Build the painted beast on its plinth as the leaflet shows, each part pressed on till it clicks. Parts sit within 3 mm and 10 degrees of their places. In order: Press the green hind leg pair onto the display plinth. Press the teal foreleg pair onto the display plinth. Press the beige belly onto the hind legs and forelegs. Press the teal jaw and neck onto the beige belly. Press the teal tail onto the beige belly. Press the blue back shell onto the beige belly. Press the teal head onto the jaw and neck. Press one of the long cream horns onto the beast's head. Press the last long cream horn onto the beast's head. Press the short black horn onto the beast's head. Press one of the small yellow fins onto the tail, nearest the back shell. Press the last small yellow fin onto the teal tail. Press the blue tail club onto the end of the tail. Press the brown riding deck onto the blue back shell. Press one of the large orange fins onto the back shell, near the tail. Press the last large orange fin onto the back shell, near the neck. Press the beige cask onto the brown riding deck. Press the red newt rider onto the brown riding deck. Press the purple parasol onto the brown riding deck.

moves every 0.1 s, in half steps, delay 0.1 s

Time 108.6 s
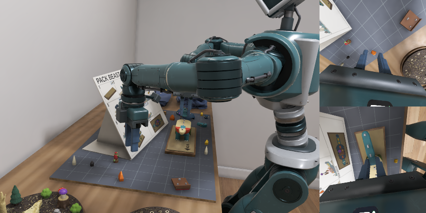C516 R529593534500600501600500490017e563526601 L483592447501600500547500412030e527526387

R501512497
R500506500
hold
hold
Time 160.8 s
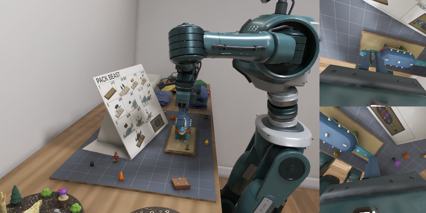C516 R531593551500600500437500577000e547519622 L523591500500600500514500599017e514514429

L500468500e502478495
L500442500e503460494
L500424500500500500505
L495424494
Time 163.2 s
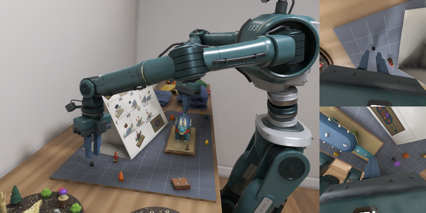C516 R531593551500600500436500577000e547519622 L452607458500600501562499579022e516525427

hold
L499502503
hold
L501500502
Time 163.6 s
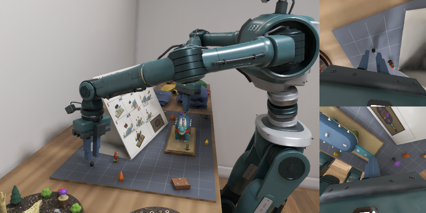C516 R531593551500600500436500577000e547519622 L451608458500600501562500578022e516526429

hold
hold
hold
L501516502
L500530504
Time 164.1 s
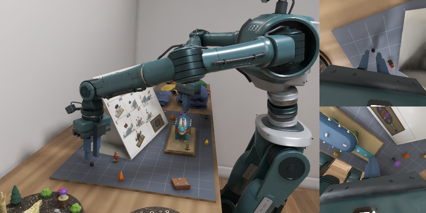C516 R531593551500600500436500577000e547519622 L451608458499600501562500578022e516526429

L500532504
L498524501
L500514500
hold
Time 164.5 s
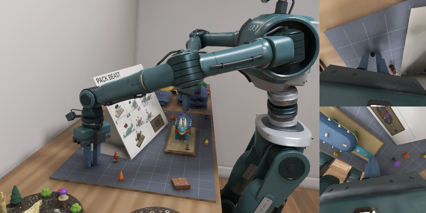C516 R531593551500600500437500577000e547519622 L451614459500600501562499578022e515530431

L500500500
L500500500500500500478
hold
hold
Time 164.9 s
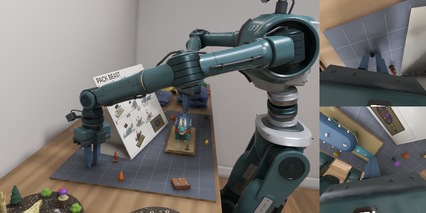C516 R531593551500600500437500577000e547519622 L451614459500600501562499578016e515530432

hold
hold
hold
L502488499
L505476497
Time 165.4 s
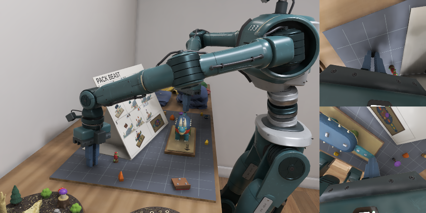C516 R531593551500600500436500577000e547519622 L451614459500600501562499578011e515530432

L525474492e507470462
L549480486
L576476476
L596472472
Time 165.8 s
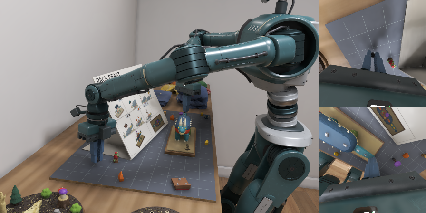C516 R531593551500600500436500577000e547519622 L457609458499600501562500578011e518524423

L606470483501506497500
L608468500501516497500
L600468527499530498500
L591468554499542498500
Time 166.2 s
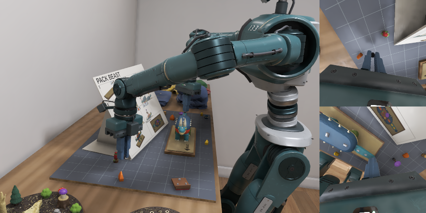C516 R531593551500600500436500577000e547519622 L479603454499600501567500575011e529518405

L587468572499552498500e494480505
L585468582499558498500
L585468584499558498500
L582468584500558500500
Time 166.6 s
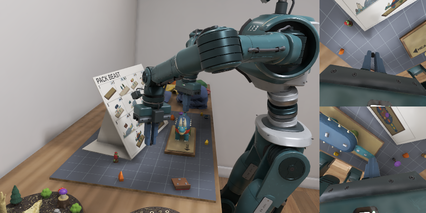C516 R531593551500600500437500577000e547519622 L499595469500600500589500545011e529514405

L581468582500556500500
L580468580502554499500
L568474566501546497500
L550484548499534498500e472486551
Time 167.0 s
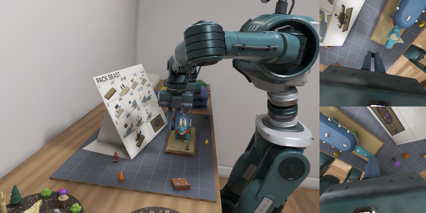C516 R531593551500600500436500577000e547519622 L517588486500600501600500503011e522512414

L528498528500518500500
L511510512500508500500
L504512503
hold
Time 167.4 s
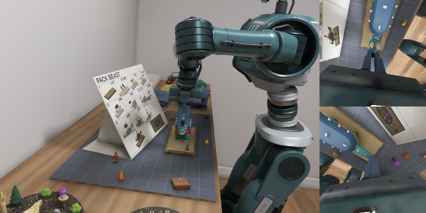C516 R531593551500600500436500577000e547519622 L524587494500600500599500486011e517510422

hold
hold
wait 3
L498504501502500499500
L498506501
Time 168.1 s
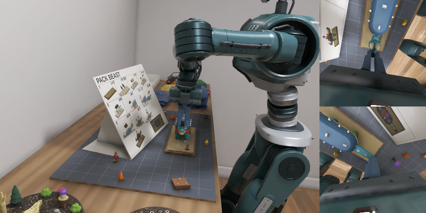C516 R531593551500600500436500577000e547519622 L524588494500600500599500486011e517511422

L500506500
L500506500
L500506500
L500508500
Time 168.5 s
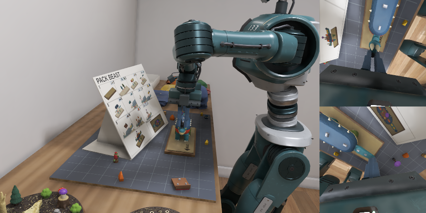C516 R531593551500600500437500577000e547519622 L524589494500600501599500486011e517512422

L500508500
L500506500
L500504500
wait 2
R500510500 L500512500
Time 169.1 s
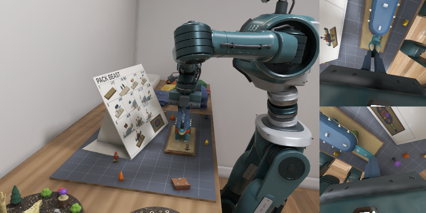C516 R531593551500600500437500577000e547519622 L524590494500600501599500486011e517512422

R500520500 L500518500
R498516501 L500524500
L500530500
L500530500
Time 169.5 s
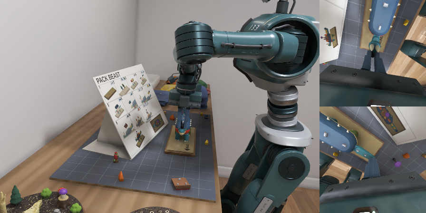C516 R531594551499600500436499577000e547520622 L524591494500600501599501486011e517513422

L500526500
R500510500 L500514500
R500504500 L500502500
R498498501 L500498500
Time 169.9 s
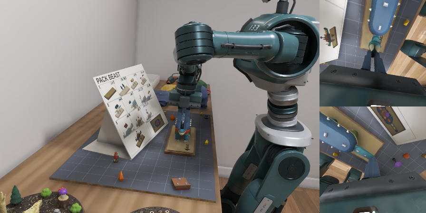C516 R531594551499600500436500577000e547520622 L524591493500600501599500486011e517513422

R500492500 L500494500
R500492500
hold
L500496500
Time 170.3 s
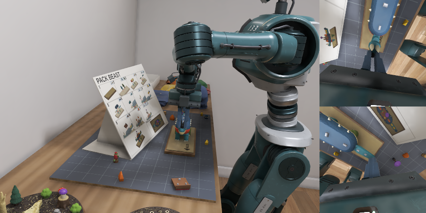C516 R531593551500600500437500577000e547519622 L524590494501600501599500486011e517513422

hold
hold
hold
L500502500
L500506500500500500510
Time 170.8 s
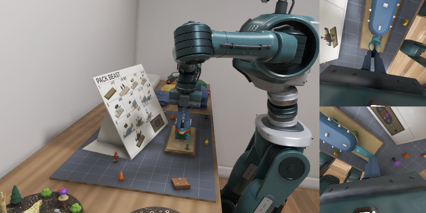C516 R531593551500600500437500577000e547519622 L524590494500600501599500486011e517512422

L500504500502500499506
hold
hold
R500500500 L500498500
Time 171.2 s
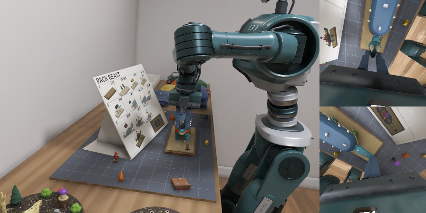C516 R531593551500600500437500577000e547519622 L524591494501600501599500486021e518513421

R501490502 L500488500
R504482507500498500522 L500474500
R512492523500490500500 L500450500
R522508547500482500500 L501432502500500500505
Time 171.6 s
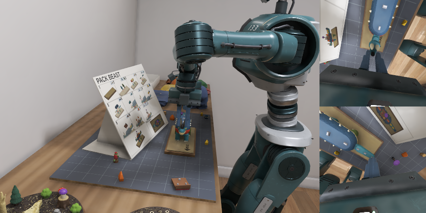C516 R531591551500600500436500577000e548518623 L524588493501600501599499486017e518512421

R534518575500474500500e569494559 L505428504e505458497
R544526594500468500500e595494570 L508440507e503462505
R548528601498464501500e615496569 L520474517500504500500
R552528604500462500500e626496561 L534514525500506500500
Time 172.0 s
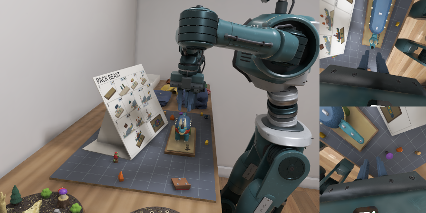C516 R538594567499600500423500564022e562517635 L525573494500600501599500486022e519503420

R550528605500460500500 L546548537498508501500
R551530607500460500500 L555570546498512501500
R551530607500460500500 L562580549500514500500
R545528600500462500500 L562580549500512500500
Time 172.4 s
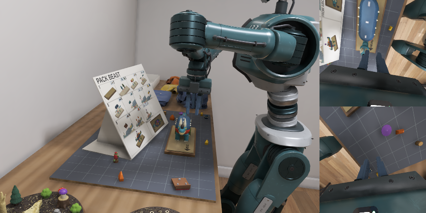C516 R549600590499600499408500538022e592516646 L534582502500600500598500479022e513508432

R539522583500470500500 L562578549500512500500
R530518561502478499500 L555572546500512500500
R517518536502486499500 L545558535500508500500
R506520515500494500500 L531542525501506502500e503530548
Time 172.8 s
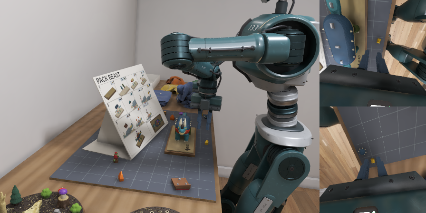C516 R558605609500600499401500516022e614516647 L548599513500600500595500470022e510522451

R502514504500498500500 L516532514
L507524505
L503512501
L500504500
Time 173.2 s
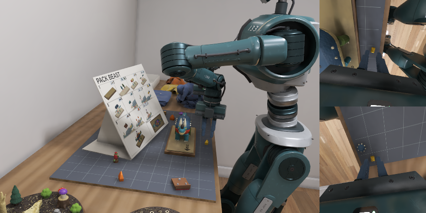C516 R559608611500600499401500513022e614516646 L552606516499600500595501468022e511527459

L500502500
hold
hold
hold
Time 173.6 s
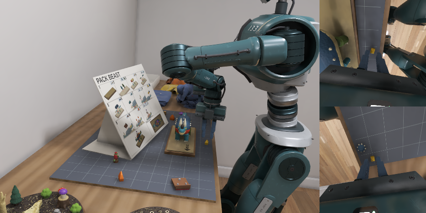C516 R559608611500600499401500513022e614516647 L552607516500600501595501468022e511528459

hold
L500516500499498498500
L499532498
L497532499500498500500
L500524500
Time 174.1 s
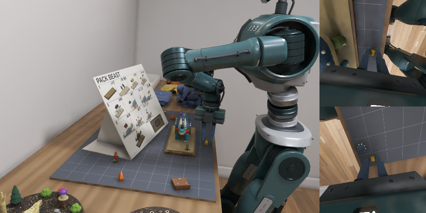C516 R559608611500600499401500513022e614516647 L552611516500600500595500469022e511530459

L500514500
L500506500
hold
hold
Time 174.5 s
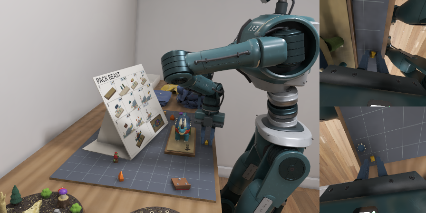C516 R559608611500600499401500513022e614516647 L552614516500600500595500469022e512532459

L500500500500500500478
hold
hold
hold
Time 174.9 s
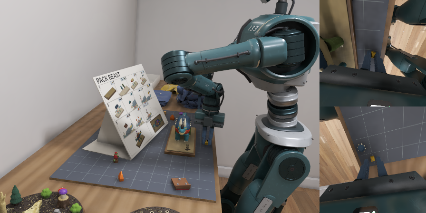C516 R559608611500600499401500513022e614516647 L552614516500600500595500469012e512532459

hold
hold
R502506504502506499500 L501486502
R503512505502510499500 L501470502
R503520505500508500500 L496452505
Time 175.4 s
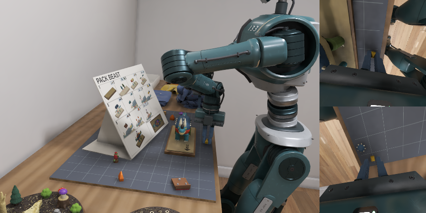C516 R559609612500600500401500516022e614516647 L552612516500600500595500469011e511532459

R502526504500506500500 L489438510500498500500
R501526502 L478438523500494500500
R500520500 L463442537500490500500
R499512498 L449438554500488500500
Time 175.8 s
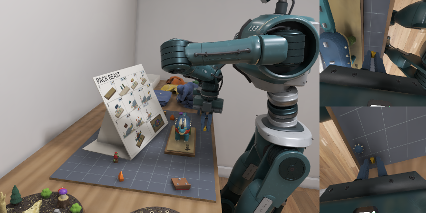C516 R560614612500600500402500519022e611517647 L548599520500600500596500472011e510524458

L442432562500486500500e498454526
L442432562500486500500
R501500502500500500478 L446438557502488499500
L458458545502490499500
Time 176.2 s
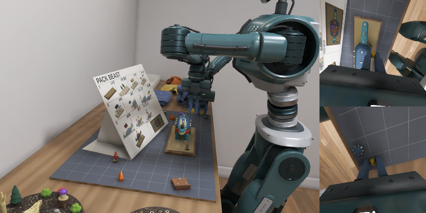C516 R560615612500600500402500519021e610517647 L536585533500600500598500482011e510515463

L468484530501492502500
L483520515
L494546505
L498548501
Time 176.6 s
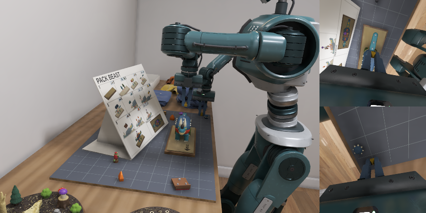C516 R560615612500600500402500519011e610517647 L530584539500600501599500486011e510514467

L500536500
L502520499
L500506500
L500502500
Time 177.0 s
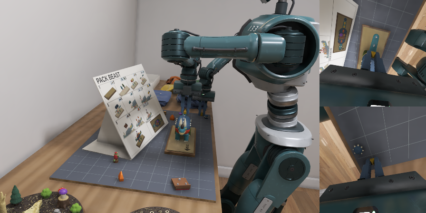C516 R560615612500600500402500519011e610517647 L530591539500600501599500486011e510518468

hold
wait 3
L499502498
L498502496
L500506496
